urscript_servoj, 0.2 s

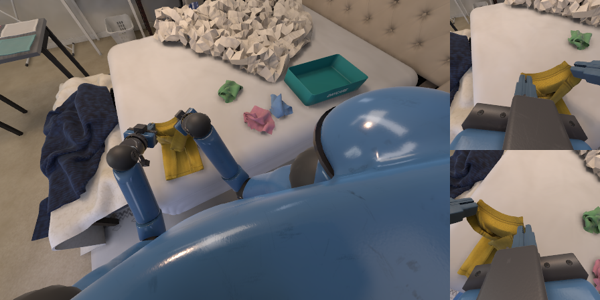R joints -24 10 133 -11 -93 -11, 543 -55 189, 76 13 -63, 37 -89 27, 5. L joints -13 6 133 9 -79 -18, 561 70 191, 79 -34 -51, -48 -86 -17, 2. Torso joints 468. Base. Camera 88 -29 691, 42 -22 -88, -45 -89 0
servoj([-0.4223, 0.1806, 2.3206, -0.1937, -1.6275, -0.2006]) # right
rq_move(243) # right
servoj([-0.2226, 0.1008, 2.3165, 0.1630, -1.3859, -0.3213]) # left
rq_move(249) # left
set_torso([0.468])
set_base([0.000, 0.000, 0.0000])

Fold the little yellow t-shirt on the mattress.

servoj([-0.4516, 0.1378, 2.3554, -0.2150, -1.6358, -0.1828]) # right
rq_move(237) # right
servoj([-0.2293, 0.0492, 2.3591, 0.1547, -1.3939, -0.3187]) # left
rq_move(242) # left
